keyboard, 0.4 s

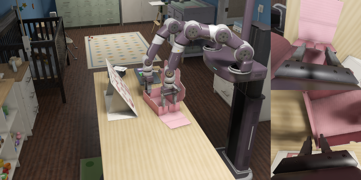R 55 888 1679, 1 100 0, 36 -1 -93, 30. L 178 880 1476, 0 100 -1, -93 0 -37, 67. Base. Camera 961, -2 47 89, 100 4 0

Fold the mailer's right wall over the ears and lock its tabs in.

R> d1
